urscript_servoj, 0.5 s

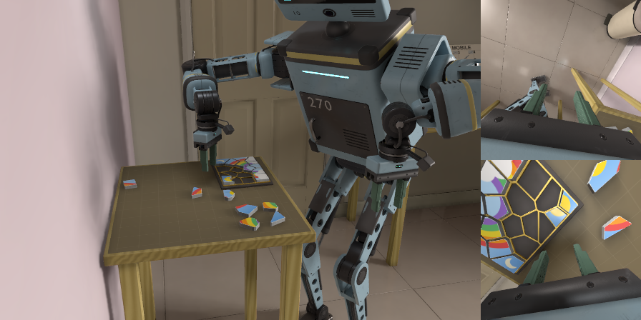R joints 104 55 -91 119 -102 84 -51, 431 -241 53, 0 0 -100, 90 45 0, 49. L joints -22 105 35 137 85 -72 -56, 340 338 94, 0 0 -100, 91 -41 0, 52. Torso joints 399. Base. Camera 1185 766 542, -62 -70 -35, -75 66 -1
servoj([1.8212, 0.9536, -1.5864, 2.0786, -1.7820, 1.4574, -0.8948]) # right
rq_move(141) # right
servoj([-0.3927, 1.8307, 0.6121, 2.3909, 1.4809, -1.2617, -0.9830]) # left
rq_move(134) # left
set_torso([0.399])
set_base([0.000, 0.000, 0.0000])

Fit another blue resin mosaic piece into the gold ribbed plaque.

servoj([1.8286, 0.8201, -1.5812, 2.0166, -1.7771, 1.4787, -0.9741]) # right
rq_move(99) # right
set_base([0.000, 0.000, 0.0004])
